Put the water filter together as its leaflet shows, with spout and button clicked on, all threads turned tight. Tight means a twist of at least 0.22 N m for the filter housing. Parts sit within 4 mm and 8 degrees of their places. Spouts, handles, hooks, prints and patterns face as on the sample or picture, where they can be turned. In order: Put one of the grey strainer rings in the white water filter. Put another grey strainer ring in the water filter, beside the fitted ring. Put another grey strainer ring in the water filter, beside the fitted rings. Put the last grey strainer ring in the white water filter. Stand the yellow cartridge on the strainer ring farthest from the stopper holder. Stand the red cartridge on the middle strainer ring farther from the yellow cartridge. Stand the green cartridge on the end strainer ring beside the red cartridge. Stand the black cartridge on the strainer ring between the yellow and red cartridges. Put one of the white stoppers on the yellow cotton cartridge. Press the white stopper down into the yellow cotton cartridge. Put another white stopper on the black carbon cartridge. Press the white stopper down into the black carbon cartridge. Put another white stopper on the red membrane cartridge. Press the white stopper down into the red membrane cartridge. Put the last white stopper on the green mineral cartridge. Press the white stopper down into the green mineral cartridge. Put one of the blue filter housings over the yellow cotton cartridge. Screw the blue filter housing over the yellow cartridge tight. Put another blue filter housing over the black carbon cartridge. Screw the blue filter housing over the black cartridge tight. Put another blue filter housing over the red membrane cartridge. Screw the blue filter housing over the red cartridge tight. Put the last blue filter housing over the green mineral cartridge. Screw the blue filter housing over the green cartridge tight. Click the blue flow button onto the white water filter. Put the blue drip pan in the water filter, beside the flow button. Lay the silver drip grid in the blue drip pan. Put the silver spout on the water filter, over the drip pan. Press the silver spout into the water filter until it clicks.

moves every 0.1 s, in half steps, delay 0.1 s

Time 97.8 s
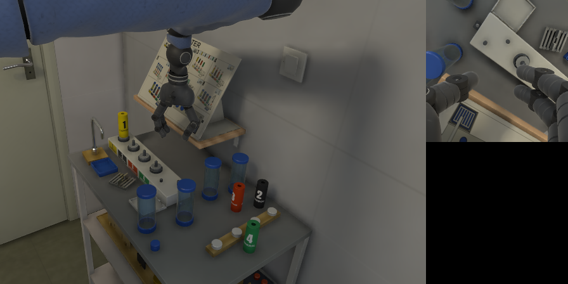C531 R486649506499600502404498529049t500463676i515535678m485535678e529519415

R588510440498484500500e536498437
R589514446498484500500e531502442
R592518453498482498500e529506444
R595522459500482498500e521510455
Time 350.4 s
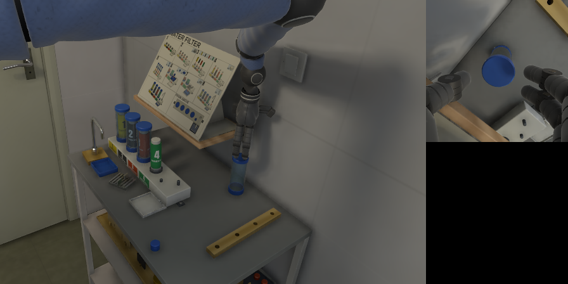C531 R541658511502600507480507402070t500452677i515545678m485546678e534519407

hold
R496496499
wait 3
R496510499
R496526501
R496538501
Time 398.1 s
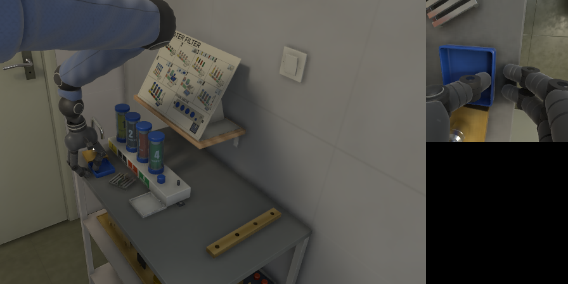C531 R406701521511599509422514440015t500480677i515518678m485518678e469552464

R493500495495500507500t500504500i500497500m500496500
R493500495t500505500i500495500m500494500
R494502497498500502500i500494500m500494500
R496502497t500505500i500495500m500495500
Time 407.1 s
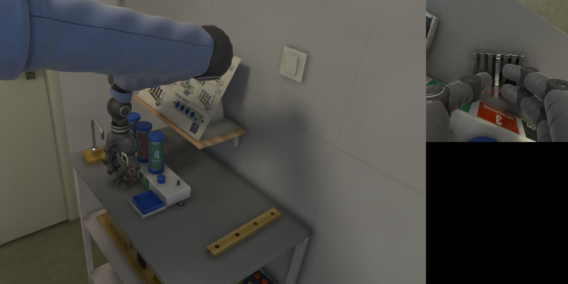C531 R438698511500600500410500543013t500481676i515517678m485517678e502559441

R499504496502500500500i500495500m500495500
R498502498t500504501i500501500m500501500
Rt500501500i500499500m500499500
Rt500503499i500497499m500496499
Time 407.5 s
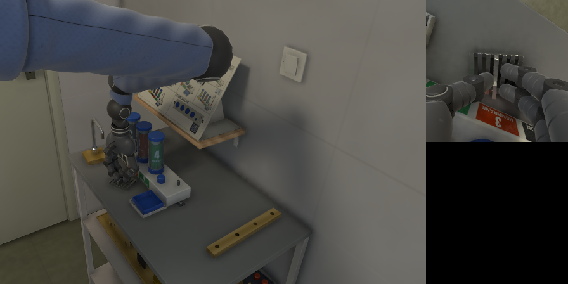C531 R438698511500600501410499543006t500485677i515514678m485514678e502560440

Rt500505497i500494498m500494498
R498500498502500502500t500506497m500493497
hold
hold
hold
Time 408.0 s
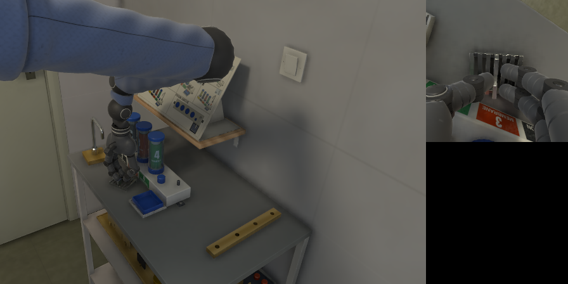C531 R438699511499600501410498543006t500485676i515514678m485514678e503560440

hold
R498486498
R499472496500502500500
R502464484500508500500
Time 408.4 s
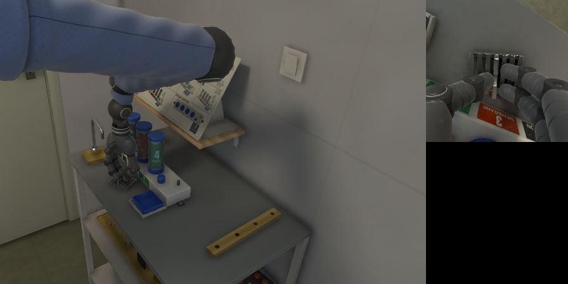C531 R438697511499600501410498544006t500485676i515514678m485514678e503560439

R509462467500514500500
R521462451500520500500
R529462440500524500500
R540466435500526500500e555484445
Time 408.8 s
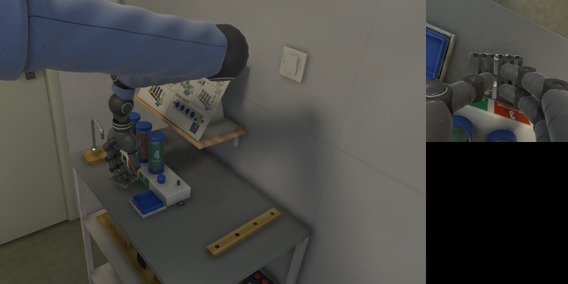C531 R442690503499600502416498554006t500485676i515514678m485514678e510557434

R549472439500526500500e555484441
R557484444498526500500e551488441
R559494444498524502500
R558504450498522502500
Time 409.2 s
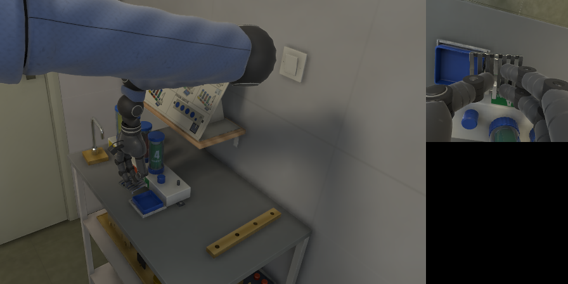C531 R453685491499600502427498569006t500485676i515514678m485514678e521554422

R557512458500520500500
R543514472500514500500
R529512484500510500500
R511506494
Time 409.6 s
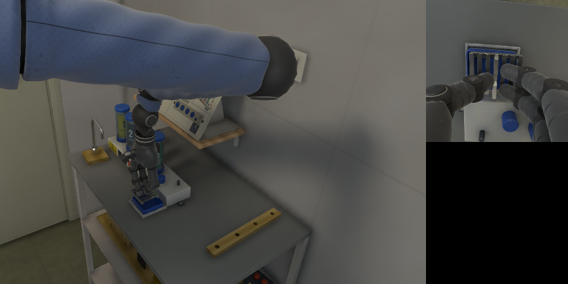C531 R464688483498600502436497577006t500485676i515514678m485514678e529555410

R502500498498502498500
hold
hold
R498504500
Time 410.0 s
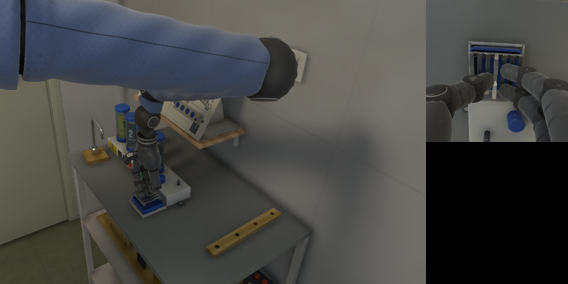C531 R465689483499600502438498578006t500485676i515514678m485514678e530555409

R498512502
R498516502
R496516499
R496514499e498506502
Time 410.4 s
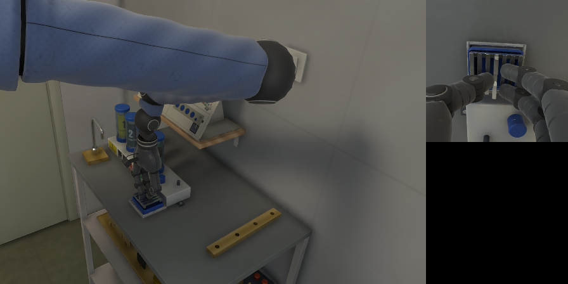C531 R465692483499600502438498578006t500485676i515514678m485514678e529557409

R496514499e498506502
R498514500e498508500
R498514498e498510498
R498506500
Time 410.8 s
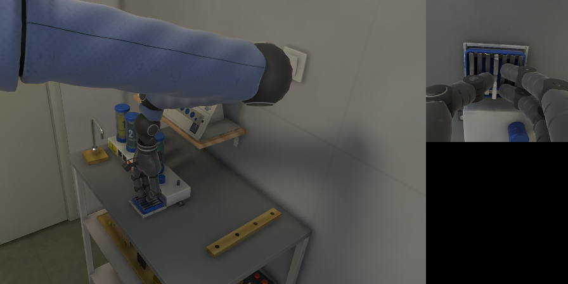C531 R465696483499600502438498578006t500485676i515514678m485514678e528558410

hold
hold
R498498498
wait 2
Rt500505498m500495498
Rt500501499i500499499m500499499
Rt500496500i500504500m500504500
R498494500t500495501i500505500m500505500
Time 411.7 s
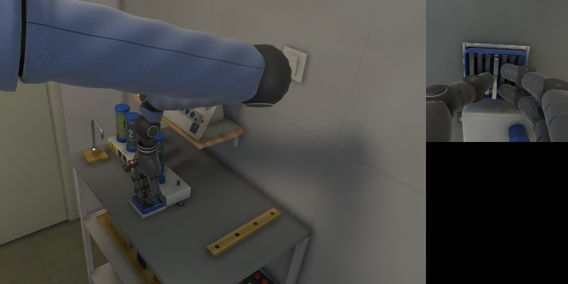C531 R465697483499600502438498578007t500485676i515514678m485514678e528559410

R498480500t500494501i500505500m500505500
R496466499500494500500t500495501i500504500m500504500
R494458499500486500500t500494500i500506500m500506500
R490458502500476500500t500496500
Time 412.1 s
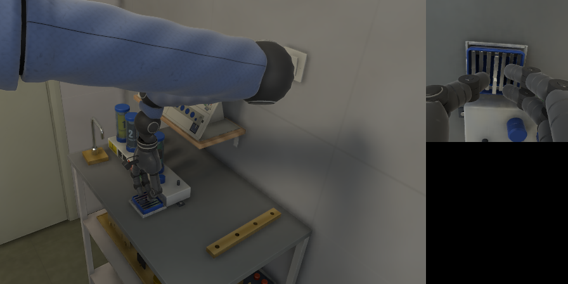C531 R465692483499600502435498576018t500478677i515519678m485519678e529557410

R487462506500468500500i500503500m500503500
R483466508500462500500e498470516
R480468509500462500500
R480470509500462500500
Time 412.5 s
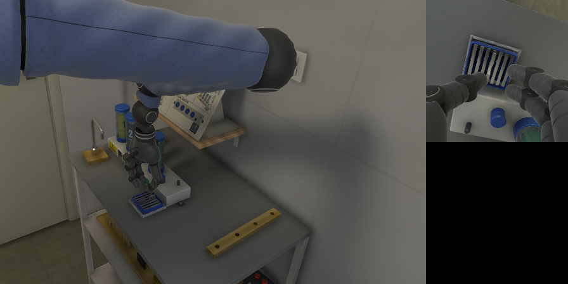C531 R462685485498600502419498559025t500475677i515523678m485523678e529552412

R482470510500462500500
R480472509498460498500
R480472511498460498500
R478474511500462500500
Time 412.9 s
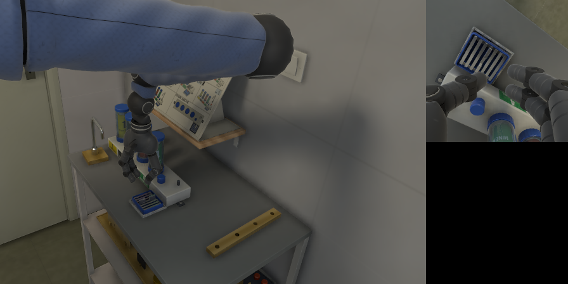C531 R459679487499600501406498533025t500475677i515523678m485523678e527547416

R480474509500462500500
R480474509500462500500e489476521
R478474511500460498500
R478476511500460498500
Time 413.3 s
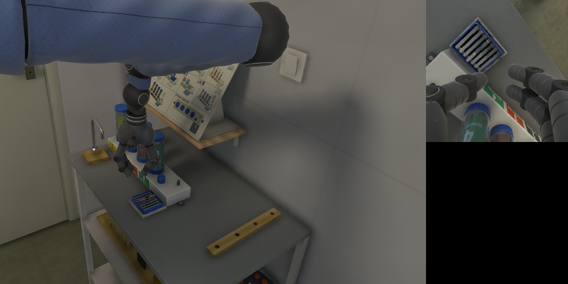C531 R455675489498600501400498506025t500475677i515523678m485523678e525542420

R480476511500462500500
R480476511500462500500
R480476511500462500500
R480476513500462500500
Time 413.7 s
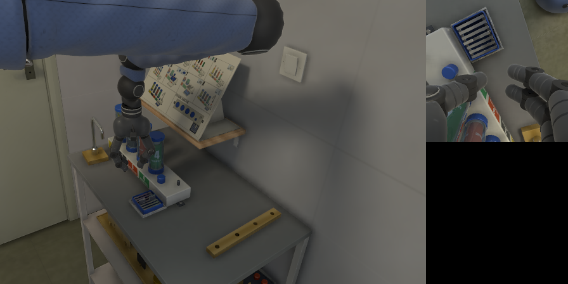C531 R451670492499600500403499477025t500475677i515523678m485523678e523538424

R480478513500462498500e485476522
R480478513500460498500
R480476513500460500500
R480478513500462500500
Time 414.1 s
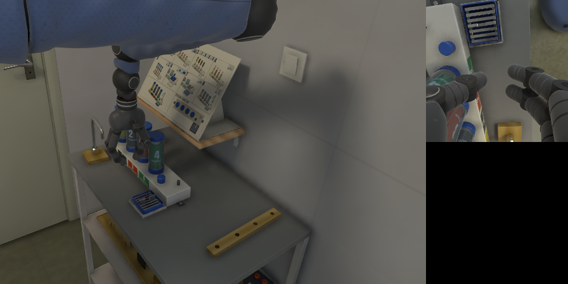C531 R447666495499600500413499450025t500475677i515523678m485523678e519533429

R482480513500462500500
R482480515500462500500
R482480515500462500500e482476524
R482480515500462498500
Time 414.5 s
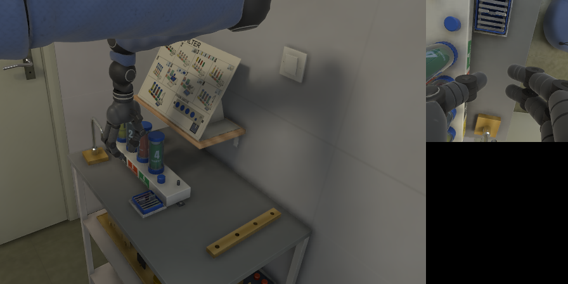C531 R444662499499600500430499428025t500475677i515523678m485523678e516529432

R482478515500460498500
R482480515500460500500
R484482516500462500500
R484482516500462500500
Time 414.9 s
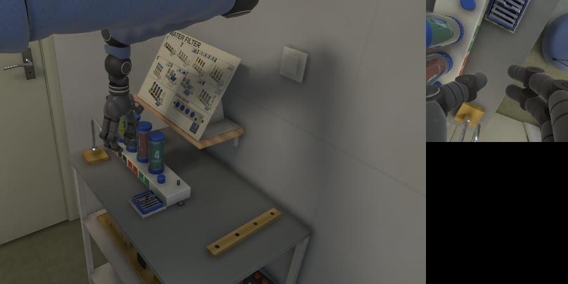C531 R441658502499600500454499411025t500475677i515523678m485523678e512524437

R481480517500462500500
R481480517500462500500
R481482517502462500500
R482484515502460500500
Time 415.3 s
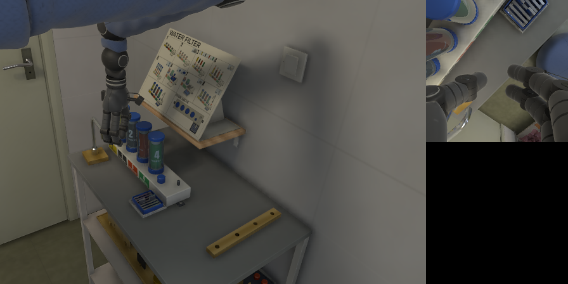C531 R438655506499600499480499402025t500475677i515523678m485523678e509520440

R482482515500460500500e475478521
R481482517500462500500
R481482517500462500500
R483484518500462500500
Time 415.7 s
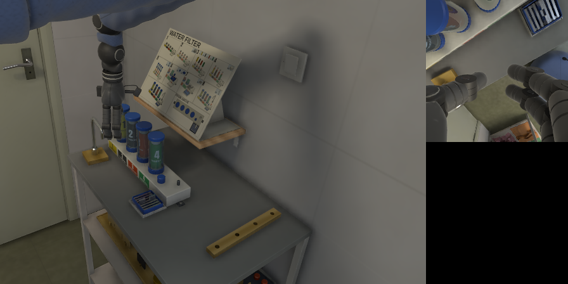C531 R434652510499600499509500400025t500475677i515523678m485523678e504515444

R483484518500462500500
R482486515500462500500
R479486517500460500500
R481484517502460500500
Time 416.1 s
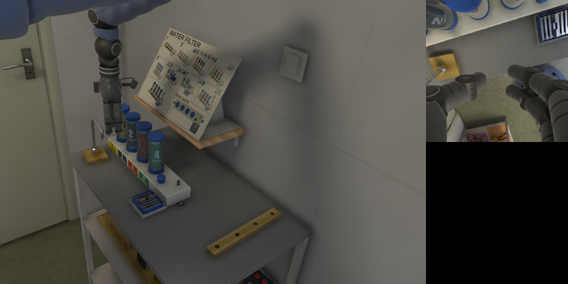C531 R431649514499600499537499407025t500475677i515523678m485523678e500512447

R481486517502462500500e475482517
R481488517500462500500
R481490517500462500500
R481490517500462500500
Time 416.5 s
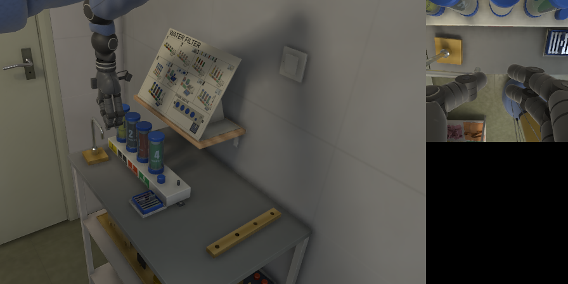C531 R427647518499600499562500421025t500475677i515523678m485523678e495507451

R481490517500462500500
R479492517500460500500
R479494517500460500500
R479496517500462500500
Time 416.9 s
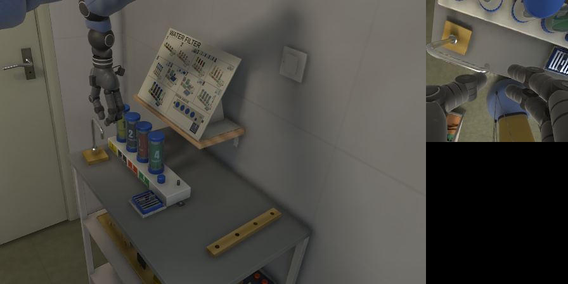C531 R424646522499600499582500442025t500475677i515523678m485523678e489504454

R479496517500462500500
R479496517502462500500e467488517
R479496517502462500500
R482496515500464498500
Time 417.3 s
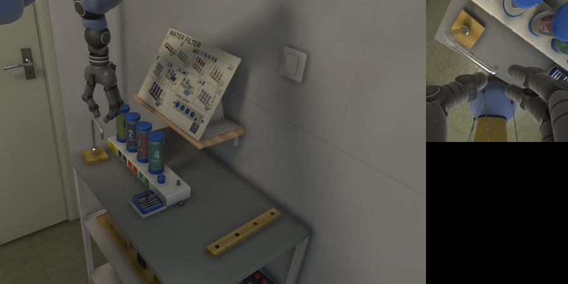C531 R420645526500600499594500467025t500475677i515523678m485523678e483501457

R487498508500476498500
R493498503
hold
hold
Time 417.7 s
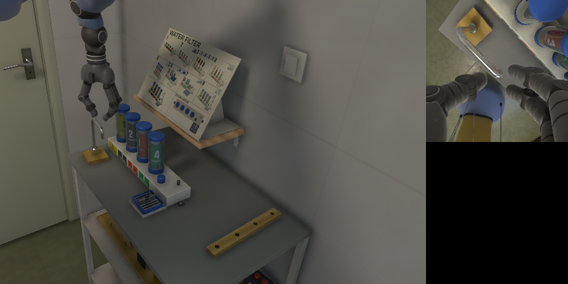C531 R418645528501600499598499481025t500475677i515523678m485523678e478499459

R489498504500486500500
R482500513500468500500
R477500517500460500500
R479500517500462500500
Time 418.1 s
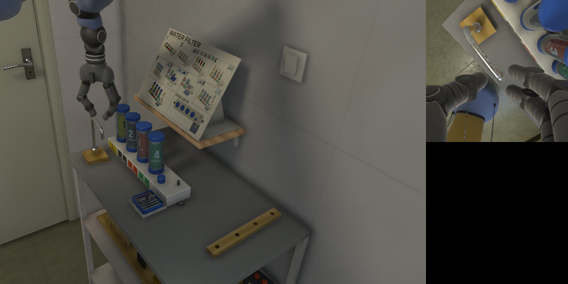C531 R417646530501600499600499496025t500475677i515523678m485523678e476499461

R482498515500462500500e482514512
R484500514500462500500e488524510
R484502514500460500500e480516513
R482502513500462500500
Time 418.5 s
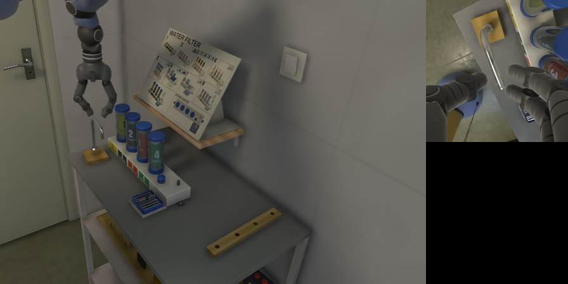C531 R413646533501600499597500524025t500475677i515523678m485523678e472500463

R484502512500464500500
R486502510500468500500
R489502504500476498500
R493500503500484500500
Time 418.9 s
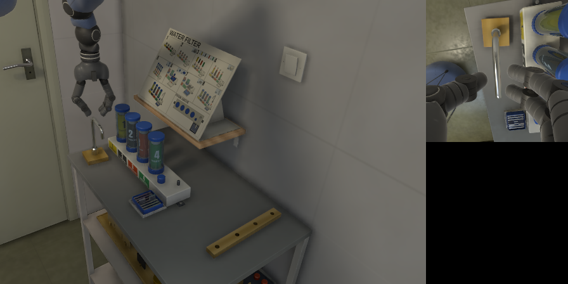C531 R411647536501600499588500547025t500475677i515523678m485523678e466499465

hold
R498496500502498500500
hold
hold
